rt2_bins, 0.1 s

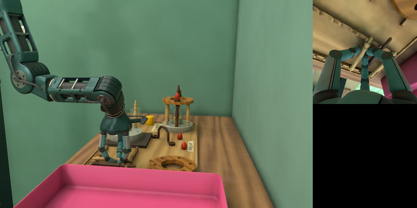R 441 73 31, 0 0 -100, 22 -98 0, 17, tips 0 -23 153, 11 6 153, -13 7 152. Base. Camera 849 -670 387, -34 92 -21, 94 35 1

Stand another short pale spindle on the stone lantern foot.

0 128 128 128 128 128 128 235 128 128 128 130 129 127 129 127 128 128 128 128
